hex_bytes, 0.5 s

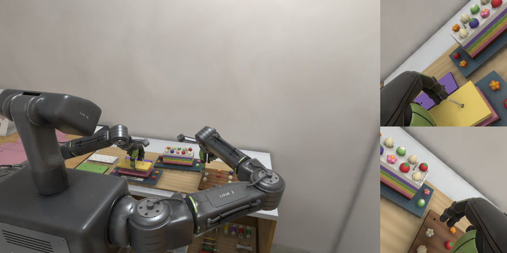R 72 583 862, 0 100 0, 24 0 97, 69, tips 15 4 125, 24 89 125, 6 89 126, -10 40 66, -21 39 60. L -241 601 903, -4 100 1, -24 0 -97, 52, tips 15 -12 124, 23 -79 125, 6 -79 126, -10 -43 56, -22 -42 51. Base. Camera 1536, 0 42 91, 100 -1 0

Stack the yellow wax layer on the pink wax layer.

8008008008008008004828008008008008008008008008008008008008008008008067FE8CD8008008009687EE97484080E74781980673882C800800800800800800800800800
